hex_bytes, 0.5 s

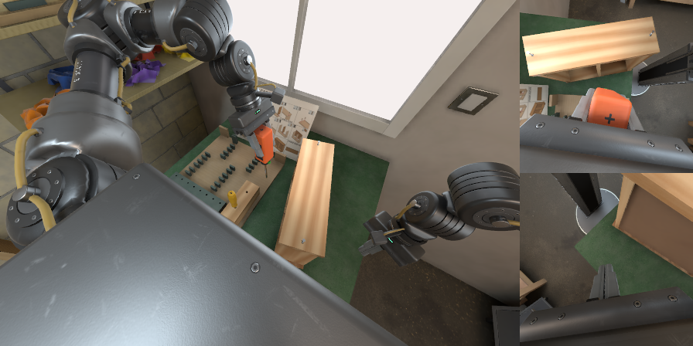R 293 520 97, -22 97 -12, -47 0 88, 0. L 15 358 335, 34 91 -25, -65 4 -76, 42. Base. Head 34 55. Camera 763, 0 82 57, 100 0 0

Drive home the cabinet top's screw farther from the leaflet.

800800800800800800F45D9B8DA63875B82E9A8B5F800800800800800
